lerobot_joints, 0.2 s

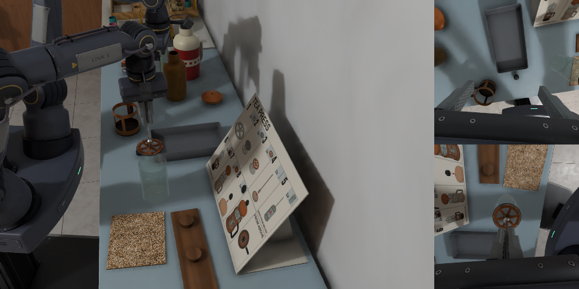R joints -24 30 20 79 -24 86 114, 432 -10 284, 0 1 -100, -92 -39 0, 5. L joints -19 12 -9 86 -18 86 12, 433 232 302, 0 0 -100, 0 -100 0, 110. Torso joints 457. Base. Camera 657 -877 912, -4 78 -63, 100 6 1
{"right_j1.pos": -23.6, "right_j2.pos": 30.2, "right_j3.pos": 19.6, "right_j4.pos": 79.2, "right_j5.pos": -24.3, "right_j6.pos": 86.4, "right_j7.pos": 113.8, "right_grip.pos": 5, "left_j1.pos": -18.7, "left_j2.pos": 11.9, "left_j3.pos": -8.9, "left_j4.pos": 85.7, "left_j5.pos": -18.0, "left_j6.pos": 86.3, "left_j7.pos": 11.6, "left_grip.pos": 100, "t1.pos": 457.3, "forward.pos": 0.0, "left.pos": 0.0, "turn_left.pos": 0.0}

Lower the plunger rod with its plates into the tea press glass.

{"right_j1.pos": -23.2, "right_j2.pos": 31.1, "right_j3.pos": 19.0, "right_j4.pos": 81.2, "right_j5.pos": -24.8, "right_j6.pos": 83.7, "right_j7.pos": 114.1, "right_grip.pos": 0, "left_j1.pos": -18.6, "left_j2.pos": 12.0, "left_j3.pos": -8.9, "left_j4.pos": 85.7, "left_j5.pos": -18.0, "left_j6.pos": 86.2, "left_j7.pos": 11.6, "left_grip.pos": 100, "t1.pos": 457.3, "forward.pos": 0.0, "left.pos": 0.0, "turn_left.pos": 0.0}
